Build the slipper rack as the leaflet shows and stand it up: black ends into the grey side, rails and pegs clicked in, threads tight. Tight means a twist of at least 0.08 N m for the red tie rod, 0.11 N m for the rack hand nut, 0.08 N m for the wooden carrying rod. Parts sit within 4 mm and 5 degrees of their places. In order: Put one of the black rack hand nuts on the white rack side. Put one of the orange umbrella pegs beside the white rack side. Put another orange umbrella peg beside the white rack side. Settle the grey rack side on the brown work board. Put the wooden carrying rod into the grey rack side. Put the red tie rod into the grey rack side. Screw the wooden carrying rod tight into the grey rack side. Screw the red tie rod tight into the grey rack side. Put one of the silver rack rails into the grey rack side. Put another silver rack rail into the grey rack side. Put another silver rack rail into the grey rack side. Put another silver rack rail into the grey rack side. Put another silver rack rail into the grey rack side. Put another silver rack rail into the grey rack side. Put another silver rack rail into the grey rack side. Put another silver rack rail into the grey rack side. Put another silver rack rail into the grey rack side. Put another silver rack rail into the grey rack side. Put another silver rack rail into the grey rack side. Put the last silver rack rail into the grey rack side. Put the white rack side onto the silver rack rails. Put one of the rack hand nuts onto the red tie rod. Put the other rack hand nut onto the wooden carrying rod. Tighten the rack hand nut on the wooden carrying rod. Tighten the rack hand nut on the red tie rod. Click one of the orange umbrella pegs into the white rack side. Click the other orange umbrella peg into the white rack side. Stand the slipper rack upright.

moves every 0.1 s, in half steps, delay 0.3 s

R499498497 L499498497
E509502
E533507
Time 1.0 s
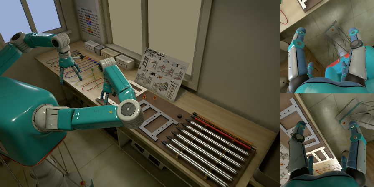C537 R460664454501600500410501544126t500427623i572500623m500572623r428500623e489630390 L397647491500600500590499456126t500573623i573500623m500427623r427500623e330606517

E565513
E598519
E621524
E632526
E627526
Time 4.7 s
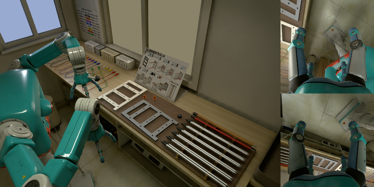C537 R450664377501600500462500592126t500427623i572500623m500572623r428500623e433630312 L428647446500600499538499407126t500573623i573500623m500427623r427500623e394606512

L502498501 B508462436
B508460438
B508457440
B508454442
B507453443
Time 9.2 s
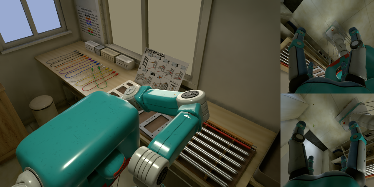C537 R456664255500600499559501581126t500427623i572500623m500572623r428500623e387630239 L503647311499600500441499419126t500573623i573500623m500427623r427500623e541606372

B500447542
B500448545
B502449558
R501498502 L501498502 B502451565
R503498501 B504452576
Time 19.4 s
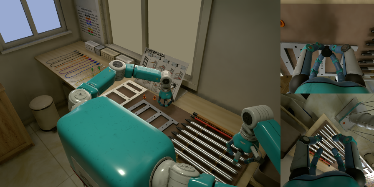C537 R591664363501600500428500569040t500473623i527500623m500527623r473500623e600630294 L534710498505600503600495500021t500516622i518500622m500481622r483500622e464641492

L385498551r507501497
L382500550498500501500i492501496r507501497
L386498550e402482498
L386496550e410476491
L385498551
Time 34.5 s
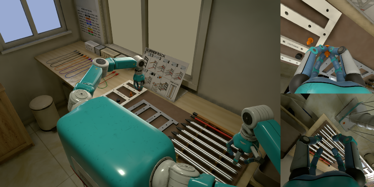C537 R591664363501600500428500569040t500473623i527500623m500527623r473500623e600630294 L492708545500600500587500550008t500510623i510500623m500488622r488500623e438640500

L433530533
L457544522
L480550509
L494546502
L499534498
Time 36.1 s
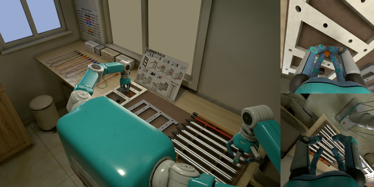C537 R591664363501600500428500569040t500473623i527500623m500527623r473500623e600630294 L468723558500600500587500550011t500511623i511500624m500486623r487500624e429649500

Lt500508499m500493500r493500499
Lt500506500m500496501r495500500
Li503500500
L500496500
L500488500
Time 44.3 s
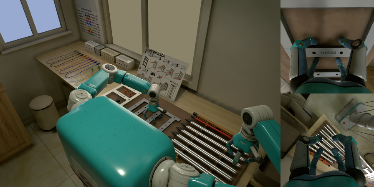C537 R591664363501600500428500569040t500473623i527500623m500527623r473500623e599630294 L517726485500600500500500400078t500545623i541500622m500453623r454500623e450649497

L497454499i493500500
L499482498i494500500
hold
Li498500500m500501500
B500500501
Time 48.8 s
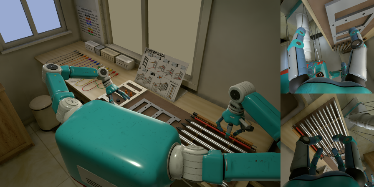C537 R592664395501600500412500548040t500473623i527500623m500527623r473500623e618631331 L463696489554573457532530590126t500572623i573500623m500428623r427500623e377634475

R498496501 L468476500463426508500
L468476500462428507500
L471478501466436505500
L477482501473448503500
L485488501482464502500
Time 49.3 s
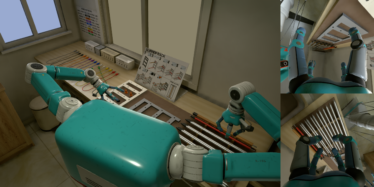C537 R592664395501600500412500548040t500473623i527500623m500527623r473500623e618631331 L455690490571567478466560572126t500572623i573500623m500428623r427500623e363626463

L492492501490480501500
L496496501496492501500
L497498499498498501500
hold
hold
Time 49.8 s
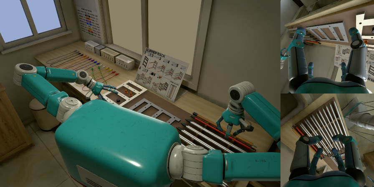C537 R592664395501600500412501548040t500473623i527500623m500527623r473500623e618631331 L450686491575565494440572536126t500572623i573500623m500428623r427500623e357621454

hold
hold
hold
R500498500
R501500504502502499500
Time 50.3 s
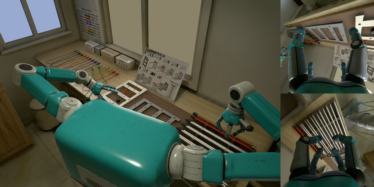C537 R592664395501600500412500548040t500473623i527500623m500527623r473500623e618631331 L450686491575566495440572535126t500572623i573500623m500428623r427500623e357621453

R505502513506502498500
R510504522510504499500
R515506533514506497500
R519506542518508496500e502504506
R522508552522510497500e501506510
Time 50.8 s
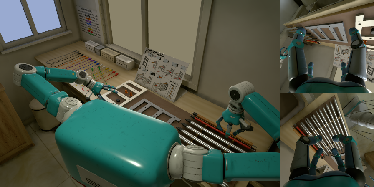C537 R592664397501600502413500549040t500473623i527500623m500527623r473500623e618631332 L450686491575566495440572535126t500572623i573500623m500428623r427500623e357621454

R529508560524512496500e503510509
R536510568527512493500e503512516
R540510573530512490500e503514516
R544508578534510488500e503518516
R549506583538510487500e503522516
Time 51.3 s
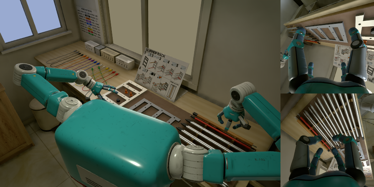C537 R598667410505598519417493555040t500473623i527500623m500527623r473500623e619634334 L450686491575566495440572535126t500572623i573500623m500428623r427500623e357621454

R552504586539508485500e503522520
R555502587540506482500e505518520
R555498587542504479500e501522521
R552494584540500476500e500524525
R545496582540496474500e500526525
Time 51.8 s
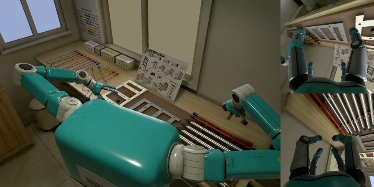C537 R611669434517586549421483559040t500473623i527500623m500527623r473500623e620639339 L450686491575566495440572535126t500572623i573500623m500428623r427500623e357621454

R538496580540490469500e500526523
R526496578537484466500e498530526
R514496571535478465500e496532527
R497504565532472464500e496528525
R482502565527464455500e495522529
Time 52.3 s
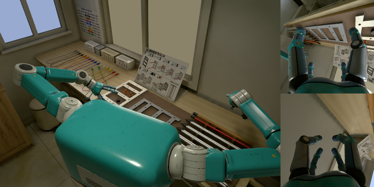C537 R625668458532556577415480549040t500473623i527500623m500527623r473500623e620645346 L450686491575566494440572535126t500572623i573500623m500428623r427500623e357621454

R469494565521456444500e495514534
R458498557515450440500e494506538
R446512546508444436500e493502536
R439524538501440436500
R433530531498440450500
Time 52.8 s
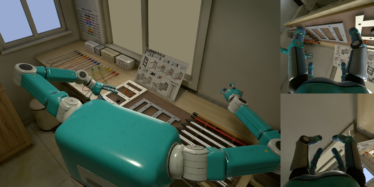C537 R623667478519521596402508518040t500473623i527500623m500527623r473500623e619651355 L450686491575566495440572535126t500572623i573500623m500428623r427500623e357621454

R430536524492444463500e488502544
R435546514483446470500e485506549
R446558502477448470500e484500546
R455566492472450467500e481496551
R466570482466456469500e481494549
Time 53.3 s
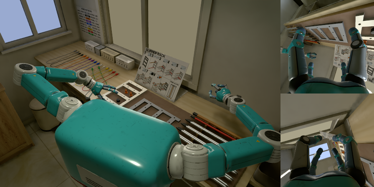C537 R605674489475520595423555468040t500473623i527500623m500527623r473500623e616651367 L450686491575566495440572535126t500572623i573500623m500428623r427500623e357621454

R480570471462460469500e481494543
R494566464460466469500e481494538
R507560458456470471500e479492537
R516552454456476471500e480492534
R524542454456480471500e478492535
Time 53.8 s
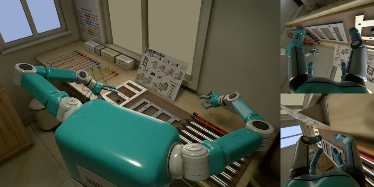C537 R594694485450555567464556426040t500473623i527500623m500527623r473500623e611651379 L450686491575566494440572535126t500572623i573500623m500428623r427500623e357621454

R530532452459484472500e481492532
R533520453462488475500e482492529
R533514455463490477500e480492528
R533506459465494478500e481494525
R529500462469496479500e486496522
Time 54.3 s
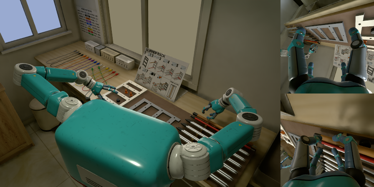C537 R600709472460588527494527404040t500473623i527500623m500527623r473500623e606649389 L450686491575566495440572535126t500572623i573500623m500428623r427500623e357621454

R529494467473498482500e485494518
R523492473478498484500e486496515
R518492477483500487500
R513492483487500492500
R509494489492500494500
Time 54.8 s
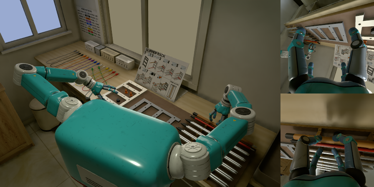C537 R610711461478597496502496400040t500473623i527500623m500527623r473500623e601647395 L450686491575566494440572535126t500572623i573500623m500428623r427500623e357621454

R502496495497500497500
hold
hold
hold
R497504497
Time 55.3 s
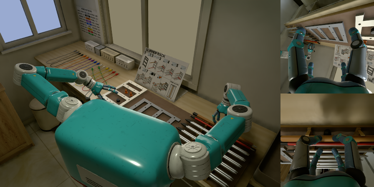C537 R613710457485598486501486401040t500473623i527500623m500527623r473500623e600646397 L450686491575566494440572535126t500572623i573500623m500428623r427500623e357621454

R492512494
R494522494
R496528495
R497526497
R499518498t500504500i496500500m500496500r504500500
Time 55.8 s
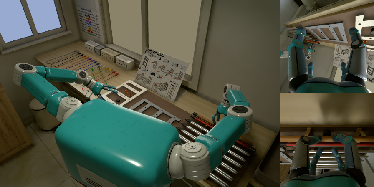C537 R612712457485598486501486401040t500473623i527500623m500527623r473500623e600647396 L450686491575566494440572535126t500572623i573500623m500428623r427500623e357621454

Rt500512500i488500500m500488500r512500500
Rt500505500i496500500m500496500r504500500
Rt500506498i491500497m500491497r509500497
Rt500509495i486500493m500486493r514500493
Rt500509495r513500493
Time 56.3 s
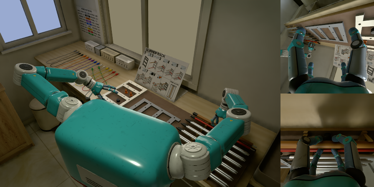C537 R612718456485598485501485401033t500477623i524500623m500524623r476500623e599650396 L450686491575566494440572535126t500572623i573500623m500428623r427500623e357621454

Ri488500494m500488494r512500494
R499488498m500489495r511500495
R500478500
R498468501
R498462501
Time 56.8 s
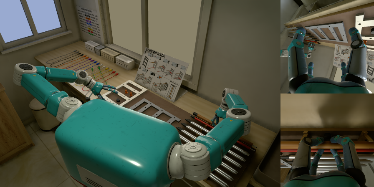C537 R612718456485598485501485401027t500480622i520500623m500520622r480500622e600650396 L450686491575566494440572535126t500572623i573500623m500428623r427500623e357621454

R499466498t500509496i486500494m500487494r513500494
R499474498t500510495i485500493m500485493r515500493
R499484498t500511495i483500492m500483492r517500492
hold
R499496498
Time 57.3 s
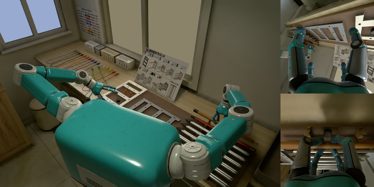C537 R612711456485598486501486401027t500480622i520500622m500520622r480500622e601646395 L450686491575566494440572535126t500572623i573500623m500428623r427500623e357621454

hold
R496494499498502501500
R472490505494512508500
R445484512489526517500
R419476517483538525500
R402470523479548531500
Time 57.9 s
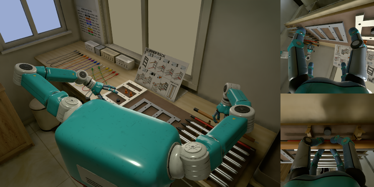C537 R612709456485598485500485401026t500480622i520500622m500520622r480500622e601645395 L450686491575566494440572535126t500572623i573500623m500428623r427500623e357621454

R395470527475550532500
R392470530474552534500
R391468533472552535500
R395468534470550536500
R397470537468548536500
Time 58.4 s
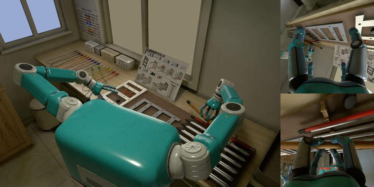C537 R589703462456588480471465411026t500480622i520500622m500520622r480500622e593648403 L450686491575566494440572535126t500572623i573500623m500428623r427500623e357621454

R398470543468548536500
R399470545466548537500
R400470547462546538500
R401470551462544538500
R400470555460544539500i483499492r516499493
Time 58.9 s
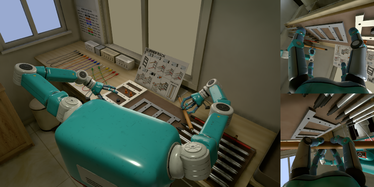C537 R559695472422561488454430445026t500480622i520500622m500519622r480500622e585653408 L450686491575566494440572535126t500572623i573500623m500428623r427500623e357621454

R401468557460544537500
R403468556458542538500i483499492r516499493
R402468559456542538500i483499492r516499493
R400468561456542538500i483499492r516499492
R401466561455544536500i483499492r516499492
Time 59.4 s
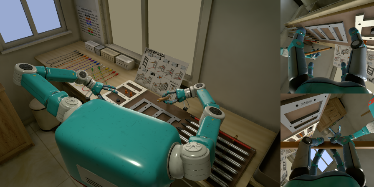C537 R531686487404528508471404494026t500480622i520500622m500519622r480500622e578661411 L450686491575566494440572535126t500572623i573500623m500428623r427500623e357621454

R402468559453542537500i483499492r516499492
R404468554453540537500i483499492r516499493
R411470547456538532500i483499492r516498493
R430480537466532524500i483498492r516498493
R453492522478524516500i483498492r516498492
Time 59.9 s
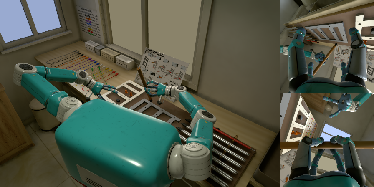C537 R504677504408504540513409539026t500480622i520500622m500519622r481500622e568667413 L450686491575566494440572535126t500572623i573500623m500428623r427500623e357621454

R474502511488512508500i483498492r516498492
R489506504i483498492r516498492
R496506501500502500500i483498492r516498492
R499502498i483498492r516498492
Ri483498492r516498492
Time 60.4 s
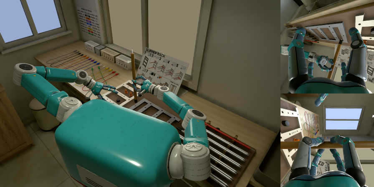C537 R487674514421500561543429556026t500480622i520500622m500519622r481500622e559668416 L450686491575566494440572535126t500572623i573500623m500428623r427500623e357621454

R501498497i483498492r516498493
Ri483498492r516498493
R499498498i483498492r516498492
Ri483498492m501484492r516498492
Ri483498492m501484492r516498492
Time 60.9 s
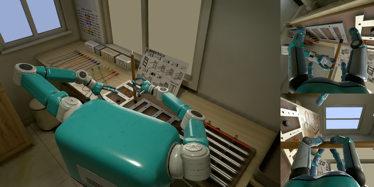C537 R487675514421500561544429556026t500480622i520500622m500519622r481500622e559669415 L450686491575566494440572535126t500572623i573500623m500428623r427500623e357621454

Ri483498492m501484492r516498492
Ri483498492m501484492r516498492
R499498498i483498492m501484492r516498492
R497504499i483498492m501484492r516498492
R496508501i483498492m501484492r516498493
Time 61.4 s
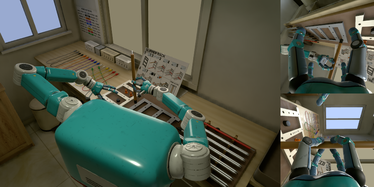C537 R487675514421500561543429556026t500480622i520500622m500519622r481500622e559669415 L450686491575566494440572535126t500572623i573500623m500428623r427500623e357621454

R494510502i483498492m501484492r516498493
R496510499i483498492m501484492r516498492
R497510499i483498492m501484492r516497492
R500508500i483497492m501484492r516497492
R499508498i483497492m501484492r516497492
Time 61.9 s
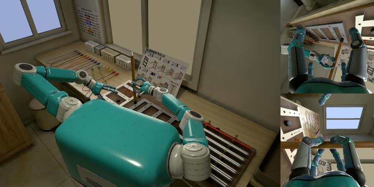C537 R486678514421500561543429556026t500480622i520500622m500519622r481500622e557670415 L450686491575566494440572535126t500572623i573500623m500428623r427500623e357621454

R499508498i483497492m501484492r516497492
R499508498i483497492m501484492r516497492
R499508498i483497492m501484492r516497492
R499504498i483497491m501484492r516497492
Ri483497491m501484492r515497492
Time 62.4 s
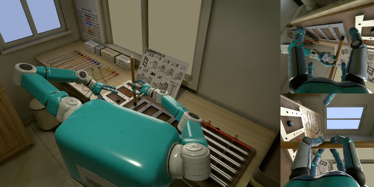C537 R486681515421500561543429556026t500480622i520500622m500519622r481500622e555672415 L450686491575566494440572535126t500572623i573500623m500428623r427500623e357621454

Ri483497491m501484492r515497492
Ri483497492m501484493r515497493
Rt500508496i487498494m501488494r512498495
Rt500503499i495499499m500496499r504499499
Rt500499500i501500500m500501500r499500500
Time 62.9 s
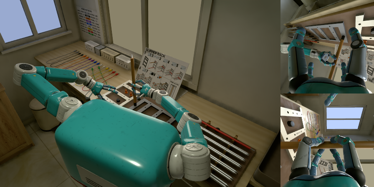C537 R486681514421499561544429555026t500480622i520500622m500519622r481500622e554672415 L450686491575566495440572535126t500572623i573500623m500428623r427500623e357621454

Rt500498500i502500500m500502500r498500500
Rt500497500i503500500m500503500r497500500
Rt500496500i504500500m500503500r496500500
Rt500493500i506500500m500507500r493500500
R499498498t500493500i506500500r493500500
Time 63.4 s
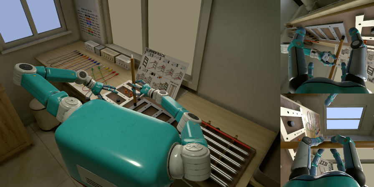C537 R486682514421499561544429555030t500478622i522500623m500521623r479500622e554672415 L450686491575566494440572535126t500572623i573500623m500428623r427500623e357621454

Rt500496501r495500501
Rm500503501
hold
R500494500
R501492497
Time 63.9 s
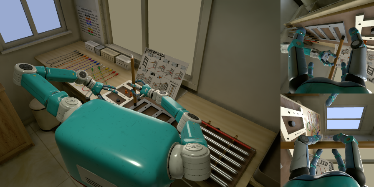C537 R486682514421500561543429556044t500470623i529500623m500528622r472500622e554673415 L450686491575566494440572535126t500572623i573500623m500428623r427500623e357621454

R509492490
R519496483
R531496474
R538496470
R535496471
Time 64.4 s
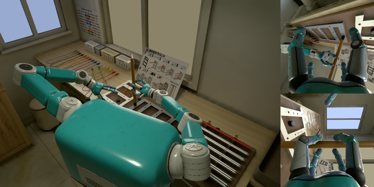C537 R487682514421500561543429556046t500471623i530500623m500530623r471500623e556672414 L450686491575566494440572535126t500572623i573500623m500428623r427500623e357621454

R525496479
R511496488
hold
hold
hold
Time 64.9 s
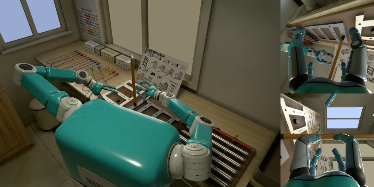C537 R496681507421500561543429556046t500471623i530500623m500530623r471500623e569674410 L450686491575566494440572535126t500572623i573500623m500428623r427500623e357621454

Rt500498501i503500501m500502501r496500501
Rt500487503i516500503m500512503r485500502
Rt500473503i540500501m500527503r462500501
Rt500466501i556500490m500537500r443500489
Rt500470498i547500487m500533497r448500484
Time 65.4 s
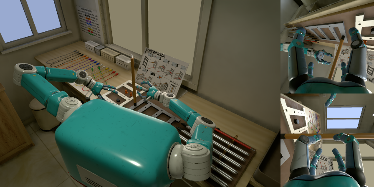C537 R496681507421500561543429556046t500470624i530500623m500530624r470500623e570674409 L450686491575566494440572535126t500572623i573500623m500428623r427500623e357621454

R499498498i528500488
Rt500490497i511500493r486500491
Ri509500493r493500494
Ri505500496
R506498492507496496500t500508499i506500495m500492499
